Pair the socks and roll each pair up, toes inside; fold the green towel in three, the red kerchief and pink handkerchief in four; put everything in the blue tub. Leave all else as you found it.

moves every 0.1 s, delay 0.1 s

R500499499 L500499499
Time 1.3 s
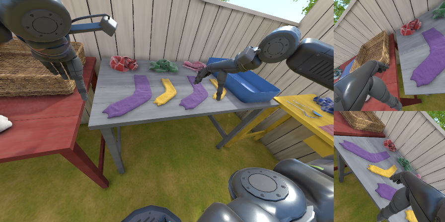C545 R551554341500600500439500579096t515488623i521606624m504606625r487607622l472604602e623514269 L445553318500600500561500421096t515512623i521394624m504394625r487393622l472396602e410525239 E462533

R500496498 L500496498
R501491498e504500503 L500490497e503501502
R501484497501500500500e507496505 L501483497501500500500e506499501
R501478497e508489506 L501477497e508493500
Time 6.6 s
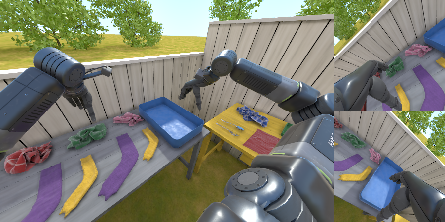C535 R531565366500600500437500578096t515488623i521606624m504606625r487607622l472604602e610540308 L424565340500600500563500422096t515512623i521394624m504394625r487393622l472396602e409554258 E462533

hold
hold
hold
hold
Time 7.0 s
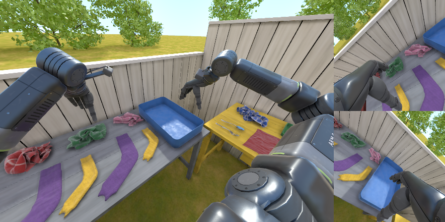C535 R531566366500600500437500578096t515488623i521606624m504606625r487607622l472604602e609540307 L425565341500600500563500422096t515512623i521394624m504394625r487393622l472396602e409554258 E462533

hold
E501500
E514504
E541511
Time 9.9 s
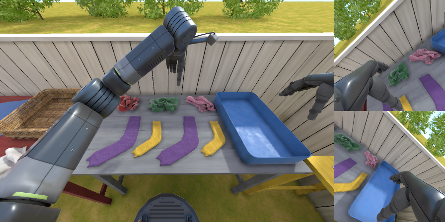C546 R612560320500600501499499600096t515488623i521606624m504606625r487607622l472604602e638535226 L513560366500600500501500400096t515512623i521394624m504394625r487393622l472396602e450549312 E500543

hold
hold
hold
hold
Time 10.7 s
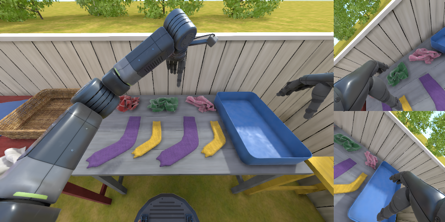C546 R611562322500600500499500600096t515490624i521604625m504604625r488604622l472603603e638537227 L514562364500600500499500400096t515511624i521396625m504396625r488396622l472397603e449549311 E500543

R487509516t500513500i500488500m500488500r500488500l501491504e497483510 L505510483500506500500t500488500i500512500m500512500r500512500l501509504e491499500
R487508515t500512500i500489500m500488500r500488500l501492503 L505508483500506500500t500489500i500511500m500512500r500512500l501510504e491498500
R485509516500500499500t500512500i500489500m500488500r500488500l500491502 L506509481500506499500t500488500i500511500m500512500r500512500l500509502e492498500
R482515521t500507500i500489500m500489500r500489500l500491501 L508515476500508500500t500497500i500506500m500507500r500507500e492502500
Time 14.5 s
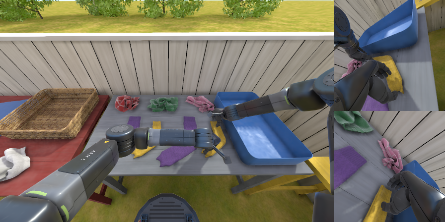C546 R580639363510599500499500600050t515515624i521579625m504579625r488580622l472582609e600529296 L558639316500600500422500438050t515485624i521421625m504421625r488420622l472418609e459589299 E500543

R499468497e512485486
R500459495e517482480
R501455493e519481476
R502455491e518482475
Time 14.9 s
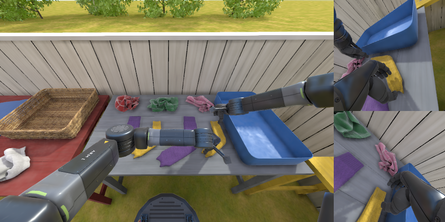C546 R580627362510599500499500600050t515515624i521579625m504579625r488580622l472582609e605523290 L558639316500600500422500438050t515485624i521421625m504421625r488420622l472418609e459589299 E500543

R504456489e517482474
R507457488e519487472
R513460486e520489469
R520465484
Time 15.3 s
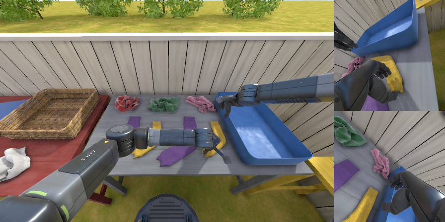C546 R582609359510599500499500600050t515515624i521579625m504579625r488580622l472582609e613516279 L558639316500600500422500438050t515485624i521421625m504421625r488420622l472418609e459589299 E500543

R526468482
R529472481
R532475481
R534477481
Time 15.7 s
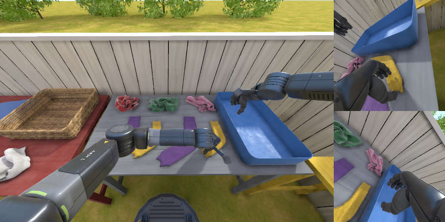C546 R593596352510600500499500600050t515515624i521579625m504579625r488580622l472582609e621513265 L558639316500600500422500438050t515485624i521421625m504421625r488420622l472418609e459589300 E500543

R535480481
R534483481
R528487484
R520491488
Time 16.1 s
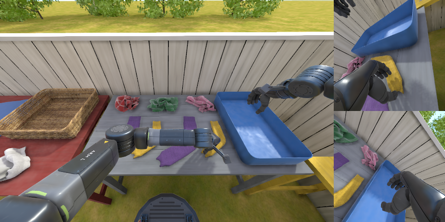C546 R607588344510600500499500600050t515515624i521579625m504579625r488580622l472582609e629517249 L558639316500600500422500438050t515485624i521421625m504421625r488420622l472418609e458589300 E500543

R510495494
R503498498 L499499500
hold
hold
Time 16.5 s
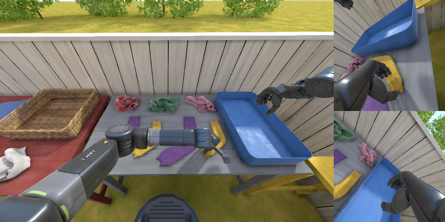C546 R613586342510600500499500600050t515515624i521579625m504579625r488580622l472582609e632521244 L558639316500600500422500438050t515485624i521421625m504421625r488420622l472418609e458589300 E500543

hold
hold
R498498499
R497497499
hold
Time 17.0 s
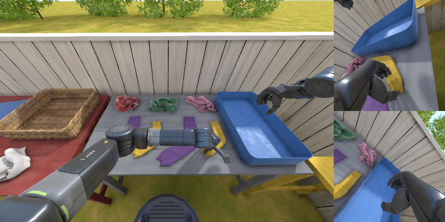C546 R613586342510599500499500600050t515515624i521579625m504579625r488580622l472582609e632521244 L558639316500600500422500438050t515485624i521421625m504421625r488420622l472418609e458589300 E500543

hold
hold
hold
R501499498
R505499497500502500500
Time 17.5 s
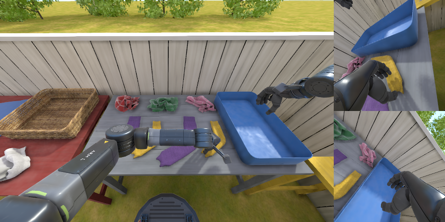C546 R613585341510599500499500600050t515515624i521579625m504579625r488580622l472582609e632520244 L558639316500600500422500438050t515485624i521421625m504421625r488420622l472418609e458589300 E500543

R510500495501503500500
R515502492501505500500
R519505489500506500500e509521486
R520508489500506501500e510528486
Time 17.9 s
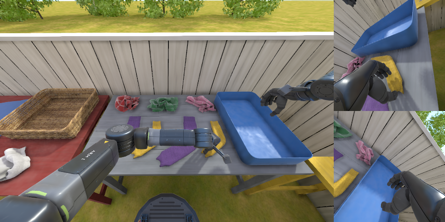C546 R618586339510600500505499600050t515515624i521579625m504579625r488580622l472582609e634523241 L558639316500600500422500438050t515485624i521421625m504421625r488420622l472418609e459589300 E500543

R519512489500507502500e510533485
R516515490499507502500e508535490
R511518492499506502500e507541492
R504521496498505503500e506547498
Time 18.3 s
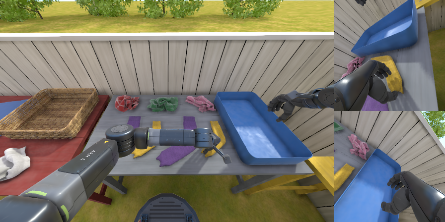C546 R626592335507600499514500599050t515515624i521579625m504579625r488580622l472582609e637536236 L558639316500600500422500438050t515485624i521421625m504421625r488420622l472418609e458589300 E500543

R495523501498503504500e502548505 Le502499500
R487524506498502503500e498547513
R477520513499500502500e495545519
R469515518499498502500e491542527
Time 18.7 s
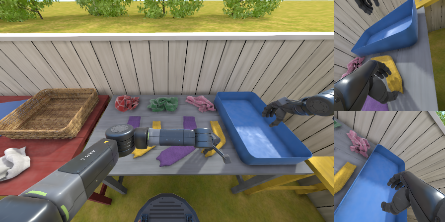C546 R623602336501600496518503598050t515515624i521579625m504579625r488580622l472582609e638556237 L558639316500600500422500438050t515485624i521421625m504421625r488420622l472418609e458589300 E500543

R463510522499496501500e488537532
R459505525500495499500e485530536
R457499525500494498500e483523538
R456493524501493497500e482517538
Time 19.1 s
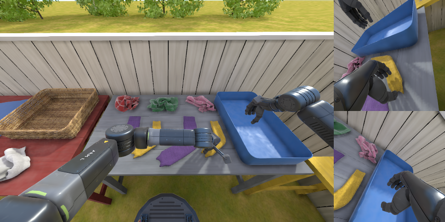C546 R608606346501600495513504599050t515515624i521579625m504579625r488580622l472582609e633572250 L558639316500600500422500438050t515485624i521421625m504421625r488420622l472418609e458589300 E500543

R458489523502493496500e482511536
R461486520502494496500e483506533
R466485516502495496500e484503529
R472486512502496497500e486501523
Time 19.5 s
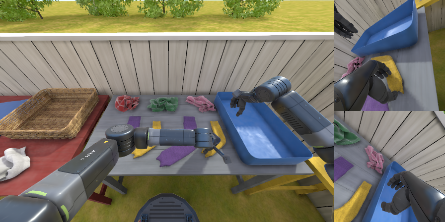C546 R591602355507600497503502600050t515515624i521579625m504579625r488580622l472582609e626577266 L558639316500600500422500438050t515485624i521421625m504421625r488420622l472418609e459588300 E500543

R479488509502497498500e490499516
R486491505501498498500
R492495502
hold
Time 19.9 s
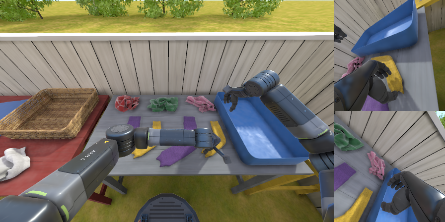C546 R584598359510599499499501600050t515515624i521579625m504579625r488580622l472582609e621577274 L558639316500600500422500438050t515485624i521421625m504421625r488420622l472418609e459588300 E500543

hold
hold
R498507500501500500500
R496517502
R494529504 L500500500
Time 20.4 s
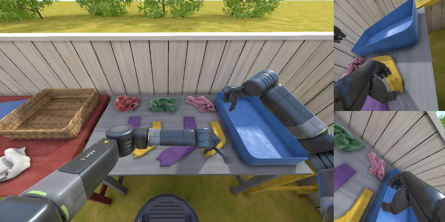C546 R583599359510599500500500600050t515515624i521579625m504579625r488580622l472582609e620578274 L558639316500600500422500438050t515485624i521421625m504421625r488420622l472418609e459589300 E500543

R493536505500500501500
R493541505 L500501499
R495541504501500501500
R497541502 L499502499
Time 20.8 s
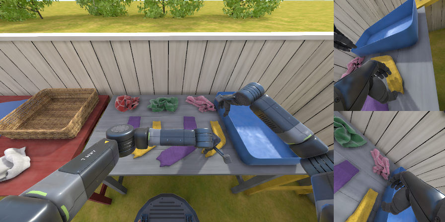C546 R581613361509600500499500600050t515515624i521579625m504579625r488580622l472582609e618584273 L558639316500600500422500438050t515485624i521421625m504421625r488420622l472418609e459589299 E500543

R498541502 L499502499
R499542501 L499504499
R499540501 L499505499
R499532500 L499505499
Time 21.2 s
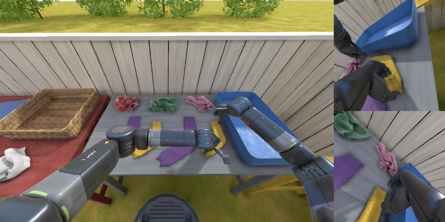C546 R580629363509600500499500600050t515515624i521579625m504579625r488580622l472582609e616590270 L558640316500600500422500438050t515485624i521421625m504421625r488420622l472418609e459589299 E500543

R499523500e497506498 L499503499
R500511499e500501499
R499503499
hold
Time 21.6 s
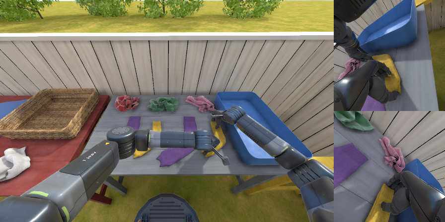C546 R580643363509600500499500600050t515515624i521579625m504579625r488580622l472582609e614594269 L558643316500600500422500438050t515485624i521421625m504421625r488420622l472418609e459590298 E500543

hold
hold
R500499499 L500500500
R500500499 L500501500
R500501499 L499502499
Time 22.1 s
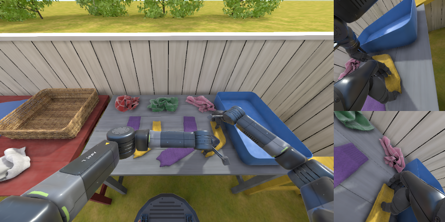C546 R580643363509600501499499600050t515515624i521579625m504579625r488580622l472582609e615594269 L558643316500600500422500438050t515485624i521421625m504421625r488420622l472418609e459590299 E500543

R499502500 L499502498
R499502500 L499502499
R499501499 L499502499
R499501499 L499502499
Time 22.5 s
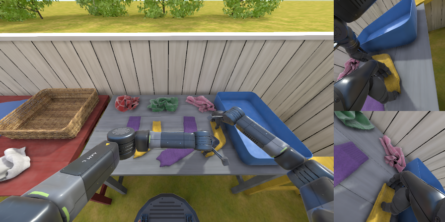C546 R580644363509600501499499600050t515515624i521579625m504579625r488580622l472582609e614594269 L558644316500600500422500438050t515485624i521421625m504421625r488420622l472418609e459591298 E500543

R499501499 L499502499
R499502499 L499502499500500501500
L499502499
R500502499
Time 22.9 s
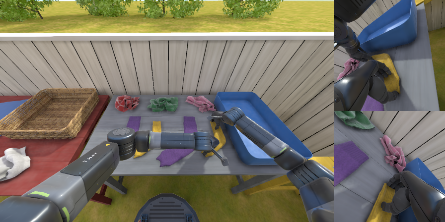C546 R581645363509600501499499600050t515515624i521579625m504579625r488580622l472582609e614594269 L559645317500600500422500438050t515485624i521421625m504421625r488420622l472418609e460591298 E500543

R500503499 L499503499
Lm500499501
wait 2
Rt500499500
Rt500505500i500495500m500495500r500495500l500494500 Lt500495500i500505500m500505500r500505500l500505500
R499502498 L499502500
R499502497m500495500r500495500l500494500 L500502500t500495500r500505500l500505500
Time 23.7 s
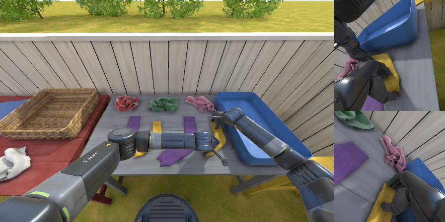C546 R581645363509600501499499600049t515514624i521579625m504578625r488579622l472581609e614594269 L559645317500600501422501438048t515485624i521421625m504422625r488421622l472419609e460591298 E500543

Rt500505500i500495500m500495500r500495500l500494500 Lt500496500i500505500m500505500r500505500l500505500
R500502498i500495500m500495500r500495500l500494500 L499502500t500496500r500505500l500505500
R500502497t501504500i500495500m500495500r500495500l500495500 L499502500t500496500i500504500m500504500r500505500l500505500
Rt501505500i500495500m500495500r500495500l500495500 L499503500t500496500i500505500m500504500r500505500l500505500
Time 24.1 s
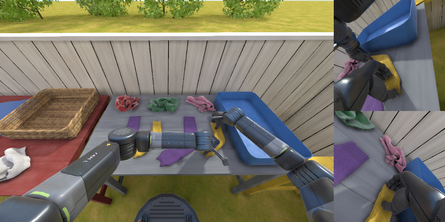C546 R580645363509600501499499600041t514517624i521574625m504572625r488573622l472573609e614594269 L559645317500600501422501438038t515480624i521426625m504427625r488427622l472425609e460591298 E500543

R500502497i500494500m500495500r500495500l500495500 L500502500t500496500m500504500r500505500l500505500
Rt500505500i500494500m500495500r500495500l500495500 Lt500496500i500505500m500504500r500505500l500505500
R499503497t500505500i500494500m500495500r500495500l500495500 L499503500t500496500i500505500m500504500r500505500l500505500
Rt500506500i500494500m500495500r500495500l500495500 L499502500t500496500i500505500m500504500r500505500l500505500
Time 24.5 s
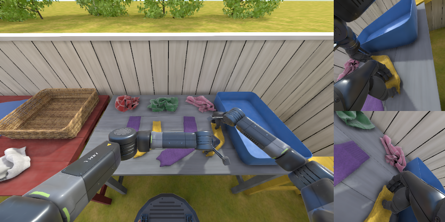C546 R581645362509600501499499600030t515521624i521567626m504565625r488566622l472566609e615594268 L560645317500600501422501438029t515474624i521430625m504432625r488434622l472432609e461591298 E500543

R500503497t501506500i500494500m500495500r500495500l500495500 L499502500t500495500i500505500m500504500r500505500l500505500
R500502497t501507500i500493500m500495500r500495500l500495500 L499503501t500495500i501505500m500504500r500505500l500505500
Rt501507500i500493500m500495500r500495500l501495500 L500503501t500495500i501505500m500504500r500505500l500505500
R500503498t501507500i500493500m500495500r500495500l501495500 Lt500495500i500505500m500504500r500505500l500505500
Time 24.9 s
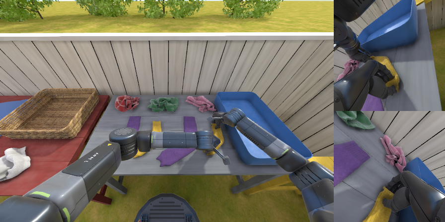C546 R581644361509600501499499600020t514525625i521560626m504559626r488560622l472560609e615594268 L560645318500600501421501438019t515469625i521434625m504437625r488440622l472439609e462591298 E500543

R500503497t500508499i500492499m500495499r500494500l500495500 L499502500t500495500i500505500m500504500r500505500l500505500
Rt500508500i500492499m500494500r500494500l500495500 Lt500495500i500506500m500505500r500505500l501505500
R499502498t500508499i500492498m500495500r500494500l500495500 Lt500495500i500506500m500505500r500505500l501506500
Rt500507499m500495500r500494500l500495500 Lt499495500i500507500m500505500r500506500l500506500
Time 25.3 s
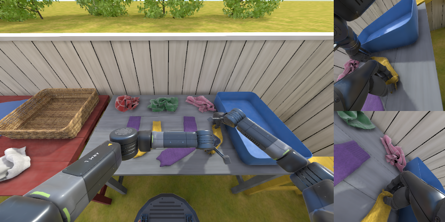C546 R581645361509600501499499600007t515531625i521552626m504553625r488554622l472554609e616594267 L561644318500600500422500438009t516464625i521439626m504441625r488446622l472445609e462591298 E500543

Rt501505499i500499500m500499500 Lt499495500i500507499m500505500r500505500
Rt502517495i499493497m500497498 Lt500494500i500502499m500505500
Rt504529488i498486494m500494496r500498499 Lt500494500i500501499m500505500
Rt505537482i498481491m501491495 Lt500493499m500506499
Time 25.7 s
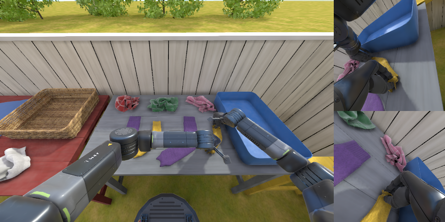C546 R581644361509600501499499600000t514534625i521549625m504549625r488548622l472549609e616594267 L561644318500600500422500438000t515460625i521443626m504446626r488452622l472451609e462591298 E500543

Lt501491497i500505499m500503499r500499500l501499500
Rt505535483 Lt502476491i499514496m501508497r500501500l501500500
Ri497480490m500491496 Lt504464483i498521492m501511494
Lt504461480i498523490m501513494l500501500
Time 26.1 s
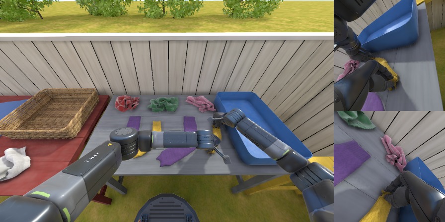C546 R580645361509600501499499600000t514537624i521549625m505549625r487547621l472549609e616594267 L561644318500600500422500438000t515458626i521443626m504447626r488452622l473450609e462591298 E500543

Lt505460480
hold
hold
hold
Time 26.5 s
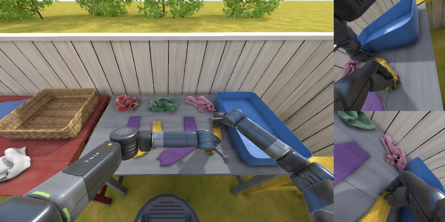C546 R581645361509600501499499600000t514538624i521550626m505549625r487547621l472549609e616594267 L561644318500600501422500438000t516456625i521443627m503448626r488453622l473451609e462591298 E500543

R499494497 L500495500
R498484494 L500486502
R496472492m500490495 L501473503
R491463491 L498465503
R484461493500500501500t506535483 L491462501
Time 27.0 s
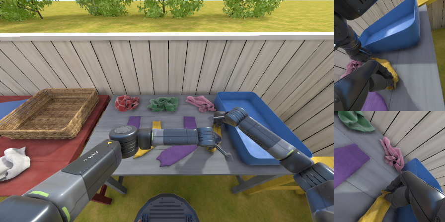C546 R580639358509600501499499600000t514538624i521550626m504549625r487547621l472549609e617592266 L561639319499600500422500438000t516456625i522443627m503448626r488453622l473451609e462588299 E500543

R478463496499499503500i497478489 L483464499e485481512
R473468498499498503500 L474468499e476478513
R470473498500498502500 L468473498e471482511
R466480498500499502500 L464480497e467490507
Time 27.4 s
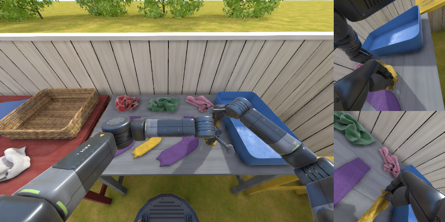C546 R572624357506600500498500600000t514539624i522551626m502548625r487547621l472549609e616589270 L555625319500600500422500438000t516456625i522443627m503448626r488454622l473451609e456581304 E500543

R462487497499499502500t505534482 L461487496e464496503
R461493497499499502500 L460493497e462498500
R459497497 L459498497e461500497
R458499497 L459500497e461500495
